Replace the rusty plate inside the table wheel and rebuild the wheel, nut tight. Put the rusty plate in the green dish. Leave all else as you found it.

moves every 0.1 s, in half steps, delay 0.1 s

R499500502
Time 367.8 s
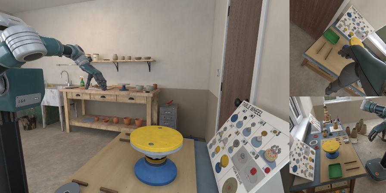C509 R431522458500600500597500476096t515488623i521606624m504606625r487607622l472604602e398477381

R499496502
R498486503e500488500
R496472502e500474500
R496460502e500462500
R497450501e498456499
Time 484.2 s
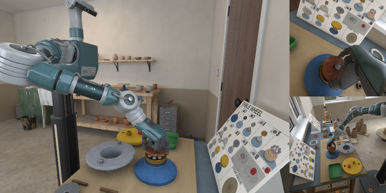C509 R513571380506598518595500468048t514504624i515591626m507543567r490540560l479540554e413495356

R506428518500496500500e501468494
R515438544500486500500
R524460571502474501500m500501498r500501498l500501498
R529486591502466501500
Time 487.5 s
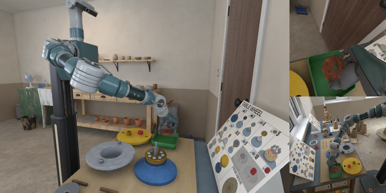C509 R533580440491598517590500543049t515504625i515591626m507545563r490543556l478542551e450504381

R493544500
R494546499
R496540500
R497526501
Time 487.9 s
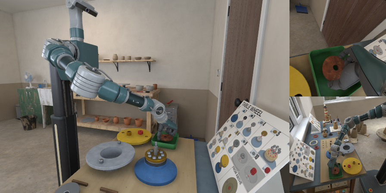C509 R532589440491598517590500543049t515504625i515591626m507545563r490543556l478542551e449509383

R498512503
hold
hold
Rt500511500i500490500
Rt500501500i499500500
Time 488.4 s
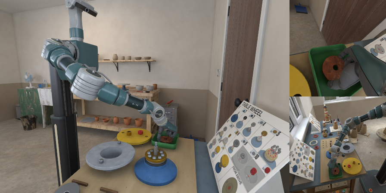C509 R533591440492598518590499543049t515504625i516591626m507545563r490543556l478542551e449511384

R496502502t500499500i500501500
R496500502t500498500i500501500
R496492502t500498500i500502500
R496478502t500497500i500503500e503484492
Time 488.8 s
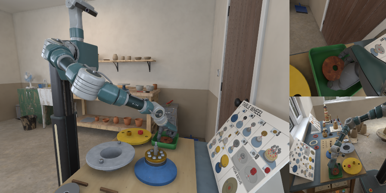C509 R533591440492598518590500543052t515502624i515593626m507545563r490543556l478542551e449511384

R499458502t500491500i500508499m500499504r500498504l500499503e504470486
R499442502i500506500m500498507
R497444501m500498507r500498507l501498506
R496456502m500500506r500500504l501499503
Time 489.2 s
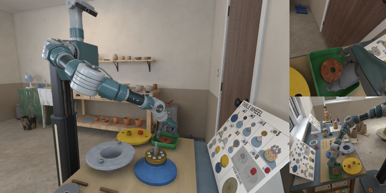C509 R533584440492598517590500543063t515494625i515600625m507544566r490542558l478541553e450506381

R498474503m500500505r500500504l500500503
Rl500500502
Rr500500502
Rr500500502
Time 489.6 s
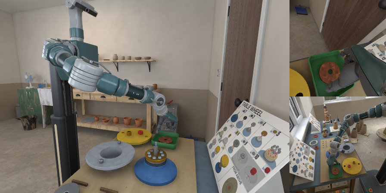C509 R532578440491598517590500543064t515493624i515601625m507543573r490541564l478540557e449503380

Rl501500501
Rr500499501e496512502
Rr500499501e488532504
R498500503l500499501e479552508
Re475562513
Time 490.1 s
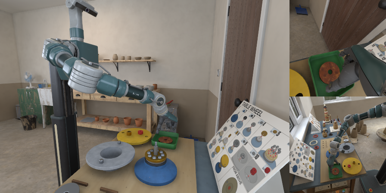C509 R533578440491598517590500543064t515493624i515601625m507543574r490540566l479540559e448506380

Re476558516
Re478556520
R500498504e481554523
R499500506500498500500e480554528
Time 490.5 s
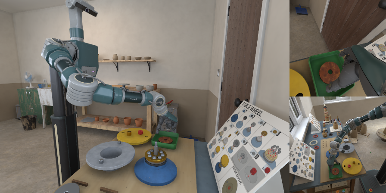C509 R532578440491598517590500543064t515493624i515601625m507543574r490540566l478539560e443517382

Re482552533
Re482552536
R498498503e484550542
Re484548544
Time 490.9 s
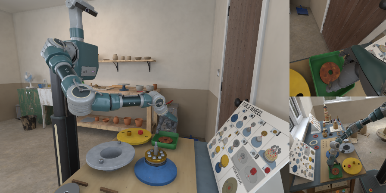C509 R532578440491598518590500544064t515493624i515601625m507543574r490540566l478539560e439528389

Re487544548
R498498503t500498499i500502499e488542549
R488486493500504500500t500495499i500505499e482528524
R474470477503508499500
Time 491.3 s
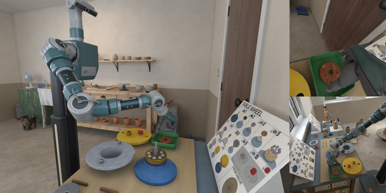C509 R532578440491598518590500544065t515493624i515601625m507543574r490540566l478539560e436537398

R458450458503512499500
R447438448504516500500
R440432444503518502500
R436434439504520500500
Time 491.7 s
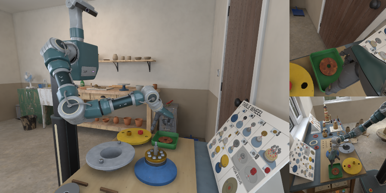C509 R525569432493598520593499536071t515488623i515604624m507543574r490540566l478539560e428539392

R434442436504520500500
R429452432506518501500
R425464428505518503500
R423476424503518502500
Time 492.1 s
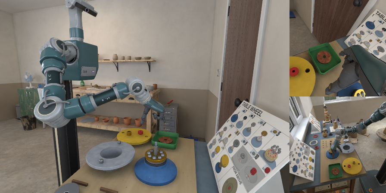C509 R512557419496597524597498523071t515488623i515604624m507543574r490540566l478539560e414537381

R421488423503518502500
R420496424504518500500
R420500424506518501500
R419500422504516500500e395466475
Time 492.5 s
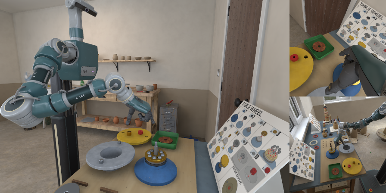C509 R496554403499596527599498510071t515488623i515604624m507543574r490540566l478539560e395533372

R419500422504516500500
R421502423503518502500
R420506424503518502500
R421514425503518502500e412474513
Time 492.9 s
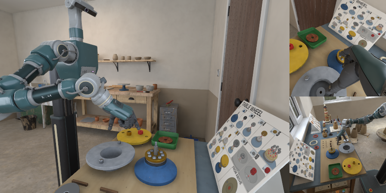C509 R480554387502595531600498498071t515488623i515604624m507543574r490540566l478539560e374525368

R423528427504516500500
R424540429504516500500
R429554432503516502500
R433562437503516502500
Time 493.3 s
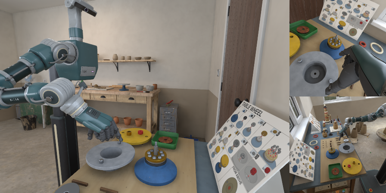C509 R465559371506594533599498486071t515488623i515604624m507543574r490540566l478539560e357522373

R437568442503514502500
R439572443502514501500
R439572446502514501500
R443568448502514501500
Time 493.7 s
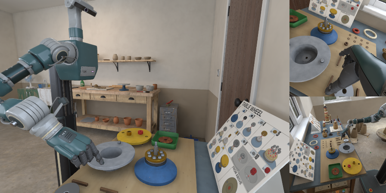C509 R452573359509593535597500476071t515488623i515604624m507543574r490540566l478539560e349525380

R454554457502510501500
R467538470502508501500
R483520485
R493508496
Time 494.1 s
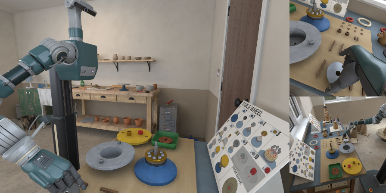C509 R442584349511593536595501468071t515488623i515604624m507543574r490540566l478539560e347528385

hold
hold
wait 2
R502498504
R503498502
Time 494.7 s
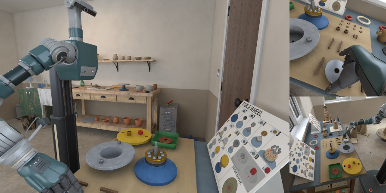C509 R441585348511593536595501468071t515488623i515604624m507543574r490540566l478539560e347528385

hold
hold
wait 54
R499510497
R498520492498500499500
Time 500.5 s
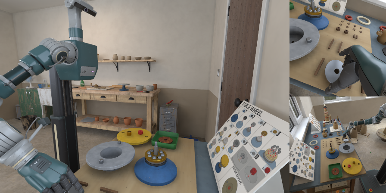C509 R442585348511593536595501468071t515488623i515604624m507543574r490540566l478539560e347528385

R498524492
R498522496
R499514502499500502500
hold
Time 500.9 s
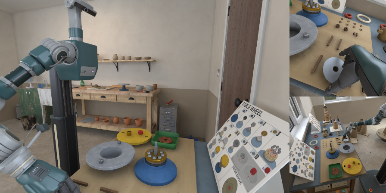C509 R441590346512593536595500468071t515488623i515604624m507543574r490540566l478539560e349530385

hold
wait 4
R500502500t500508501i500496501
R498504499t500514501i500491501
Rt500515501i500488501
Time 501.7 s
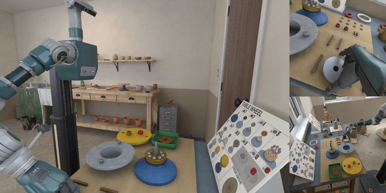C509 R441591346511593535595501468068t515490623i515602625m507543574r490540566l478539560e349530385

Rt500513500i500493499
Rt500513500
Rt500505500i500503500
Rt501511501i501493503m500500498r500500497l501501498
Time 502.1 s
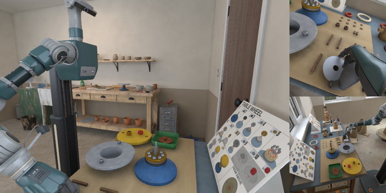C509 R441591346511593535595501468049t515504624i515593625m507543574r490540566l478539560e349530385

Rt501516500i501481503m500500497
Rt501517499i501479502m500500497r500500497l501500497
Rt501518499i500479501m500500497r500500497l501500498
Rm500500497r500500497l500500498
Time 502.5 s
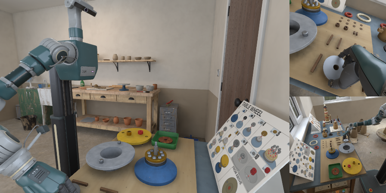C509 R441591346511593535595501468047t515507625i515593627m507543571r490540563l479539557e349530385

R501494503i501481501m500500497r500500497l500500498
R502482504m500500497r500500497l500500498
R510460506497500501500
R520434510496500500500t502519499m500500497r500501497l500501498
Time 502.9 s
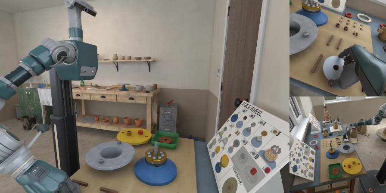C509 R441589346511593535595501468047t514506625i515593627m507543567r490540560l479540554e349530385

R530412516494500501500
R538400521494502501500
R554402527492502502500m500501498r500501499l500501498
R571418534492500502500
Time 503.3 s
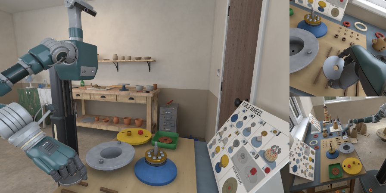C509 R448572349511594531594500467047t515507625i515593627m507543565r490541557l478541552e347524381

R587440542492498502500
R595460547493500503500m500501499r500501499
R600474550493500503500
R602480552492500502500
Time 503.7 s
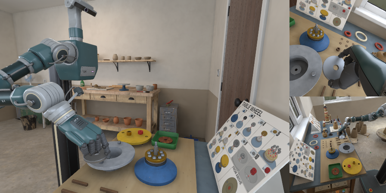C509 R465561358508596526594501467047t515507625i515593627m507545563r490542556l478541551e356520372

R602482552493500500500
R602482552493500500500
R604484553493500500500
R604486553493500500500
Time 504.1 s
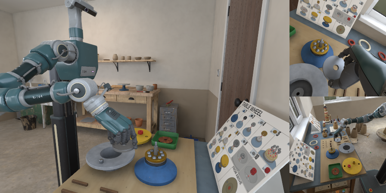C509 R486559367507598521595501467048t515506625i515593627m507545562r490542556l478541551e375523367

R602492552493500500500
R599502549
R583508544
R563510535
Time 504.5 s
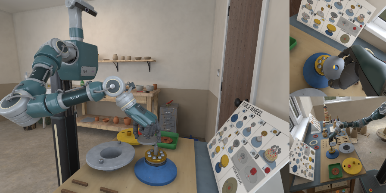C509 R507559377506598518594500467048t515507625i515593627m507545562r490542556l478541551e398531371

R538506521
hold
hold
hold
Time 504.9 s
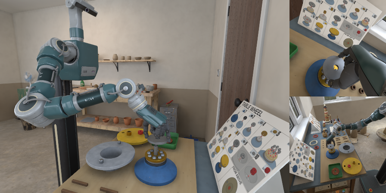C509 R514560380506598518594500467048t515506625i515593627m507545562r490542556l478541551e407533375

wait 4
R498498503
Rt503519499r499501500
hold
hold
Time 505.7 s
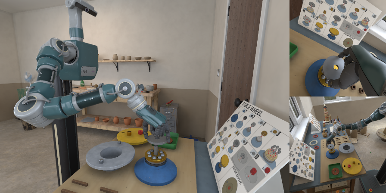C509 R514560380506598518594500467048t515506625i515593627m507545562r490542556l478541551e407534375

R496498502
R494502501
R496506500
R496510500
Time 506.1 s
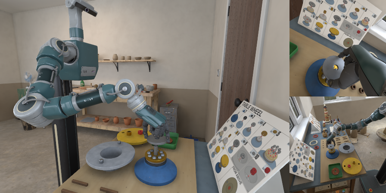C509 R513561380506598518594500467048t517506625i515593627m507545562r490543556l478541551e406534375

R496510500
R497508501t500519499
R499508502
R498508503
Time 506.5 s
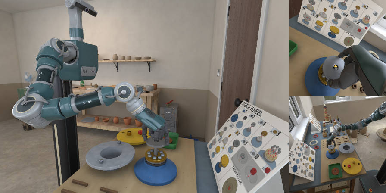C509 R513563380506598518594500467048t516506625i515593627m507545562r490543556l478541551e405534375

R498510503
R498508503
R498510503
R499510502
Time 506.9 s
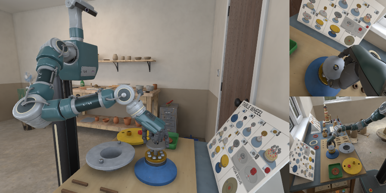C509 R513566380506598518594500467048t516506625i515593627m507545562r490543556l478541551e405535376

R499510502
R501510503
R501508503
R499508502
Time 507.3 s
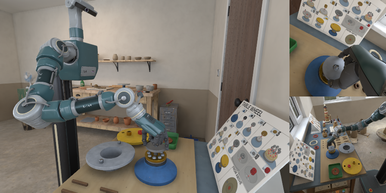C509 R513568380506598518594500467048t515506625i515592627m507545562r490543556l478541551e405536377

R499510502
R499510502
R498510503
R498508503
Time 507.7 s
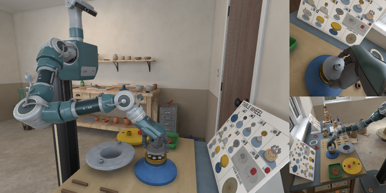C509 R513571380506598518594500467048t515506625i515592627m507545562r490543556l478541551e404536377

R499508502
R499508502
R500510504
R500510504
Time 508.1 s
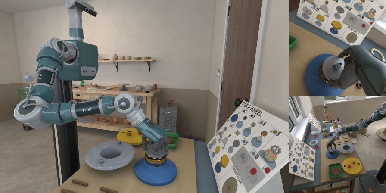C509 R513573380506598518594500467048t515506625i515592627m507545562r490543556l478541551e404537378

R499496502
R499496502
hold
hold
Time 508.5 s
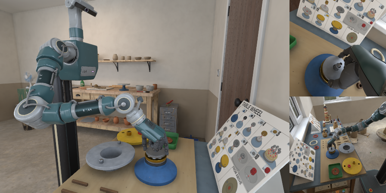C509 R513573380506598518594500467048t515506625i515592627m507545562r490543556l478541551e404537378

hold
hold
hold
Rt501514500i500487501
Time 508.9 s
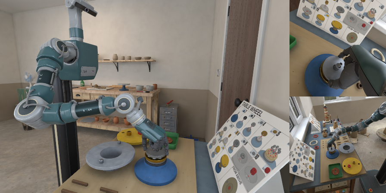C509 R513573380506598518594500467048t515506625i515592627m507545562r490543556l478541551e404537378

Rt500504500i500496500
R498496503t500499500i500501500
R498492503t500499500i500501500
R499482502t500498500i500502500
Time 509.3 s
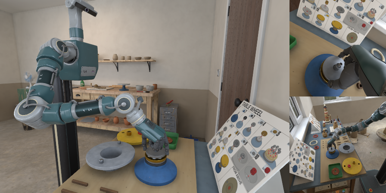C509 R513573380506598518594500467050t515504625i515594627m507545562r490543556l478541551e404537378

R499468502t500498500i500502500
R501448503t500493500i500505499m500499502r500499502l500499501
R499432502t500490500i500506499m500499507r500498503l500499503
R499434502m500499508r501497504
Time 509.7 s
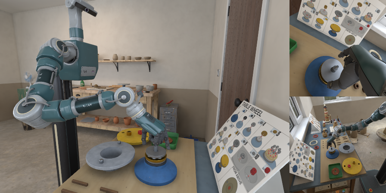C509 R513565380507598518594500467057t515499625i515598626m507544564r490542557l478541551e405535376

R498450503i500502500m500499507r500499506l501499506
R500472504m500500505l501500504
R499488502r500500504
Rm500500502l500500502
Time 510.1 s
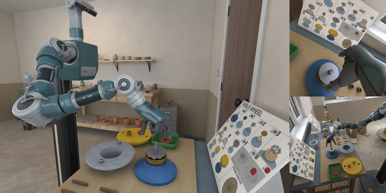C509 R513557380506598518594500467064t515493625i515600626m507543572r490541563l478540557e406533374

R499498502r500500502
hold
R493498515497500501500t500504500i500498500r500500501l501499501
R483498534t500510500i500492500
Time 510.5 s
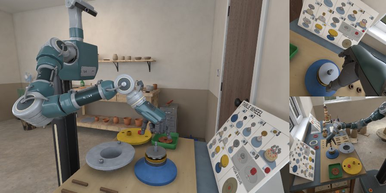C509 R513557380506598518594500467063t515493625i515599626m507543574r490540566l478540559e407533374

R471498562494500501500t500510499
R461500586492500502500t500509499
R453500603491500504500t500504500i500494499
R450498608491500504500t500506500i500493499
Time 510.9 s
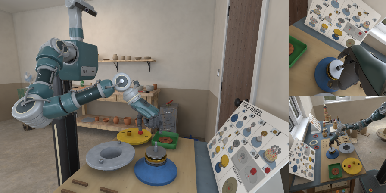C509 R507557393505599513594499467047t515505624i515590626m507543574r490540566l479539559e404535376

R451498609491498504500t500508500i500496500
R451498606491498504500t501527496i501479498m500500498r500500498l500501498
R451500606491500504500t500501500i500498500m500500501r499500500l500500501
R450504608491500504500i500503500r500500501l500500501
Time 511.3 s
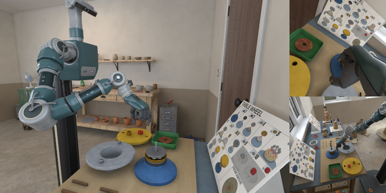C509 R497557414503600507594499467022t515522623i515575625m507543573r490540565l479539558e404540382

R451514606492500505500r500500501
R453526603492498505500
R454540596
R457552589496500502500e484528544
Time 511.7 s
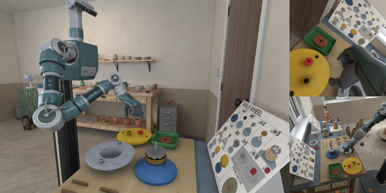C509 R487561434501600501595500467038t515511624i515583626m507543575r490540566l479539560e406547392

R465554572e481522535
R475548552
R484532533
hold
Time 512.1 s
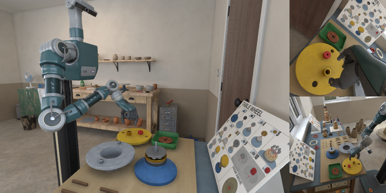C509 R481571447500600500594500467038t515511624i515583626m507543575r490540566l479539560e402552400

R499502506
hold
hold
R498524499500498500500t500507500i500495500
R499548497t500513500i500490500
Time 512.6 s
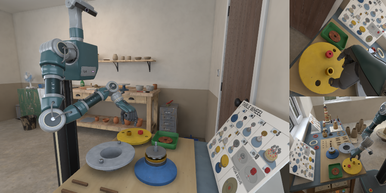C509 R480572448500600500594500467038t515511624i515583626m507543575r490540566l479539560e402553401

R497560498t500513500i500489500
R498552499t500510500i500488500
R497532501t500509500i500487500
R499512502t500509500i501488500
